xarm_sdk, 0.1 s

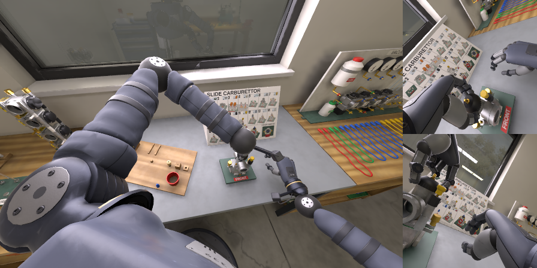R 566 -47 73, 50 51 -70, 63 34 70, 23, tips 15 28 124, 24 66 125, 6 66 126, -10 40 66, -21 39 60. L 486 65 140, 0 0 -100, -100 -6 0, 39, tips 15 -19 124, 24 -74 125, 6 -73 125, -10 -40 61, -21 -40 55. Base. Head 32 48. Camera 117 43 631, 56 36 -74, 54 -84 0
right.set_servo_cartesian([566.2, -47.4, 72.7, 135.1, -8.7, 126.8])
right.set_gripper_position(204)
right.move_thumb(14.7, 27.8, 124.1)
right.move_index(23.7, 65.7, 125.1)
right.move_middle(6.0, 65.9, 125.7)
right.move_ring(-10.2, 40.3, 66.1)
right.move_little(-21.2, 39.1, 59.5)
left.set_servo_cartesian([485.6, 64.8, 140.2, 179.8, 0.3, -86.8])
left.set_gripper_position(348)
left.move_thumb(15.2, -19.0, 124.4)
left.move_index(23.7, -73.5, 125.0)
left.move_middle(6.2, -73.1, 124.8)
left.move_ring(-9.7, -39.8, 60.6)
left.move_little(-21.2, -39.6, 54.8)
base.move(0.0, 0.0, 0.0)
head.move(32.4, 48.0)

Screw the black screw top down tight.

right.set_servo_cartesian([566.1, -47.8, 72.6, 135.1, -8.8, 126.8])
right.move_thumb(14.2, 28.0, 124.1)
right.move_index(23.4, 66.4, 125.0)
right.move_middle(5.3, 66.3, 126.1)
right.move_ring(-10.1, 40.3, 65.6)
right.move_little(-21.6, 39.1, 59.6)
left.set_servo_cartesian([486.6, 63.8, 141.1, 180.0, 0.1, -109.6])
left.set_gripper_position(217)
left.move_thumb(16.0, -34.0, 121.7)
left.move_index(22.7, -66.0, 123.4)
left.move_middle(6.3, -66.6, 122.9)
left.move_ring(-9.7, -40.3, 57.9)
left.move_little(-20.9, -39.5, 53.7)
